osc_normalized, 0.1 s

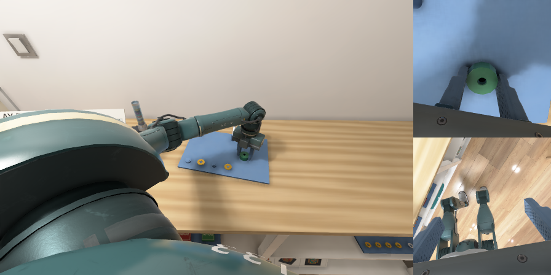R 372 -188 396, 0 0 -100, 0 -100 0, 110. L 536 297 25, 0 -1 -100, 23 -97 1, 39. Base. Head 46 42. Camera 87 60 555, 52 54 -67, 72 -69 0

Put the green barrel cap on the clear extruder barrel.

[0.000, 0.000, 0.000, 0.000, 0.000, 0.000, -1.00, -0.003, 0.006, 0.066, 0.000, 0.000, 0.000, 0.47, 0.000, 0.000, 0.000, 0.000, 0.000]
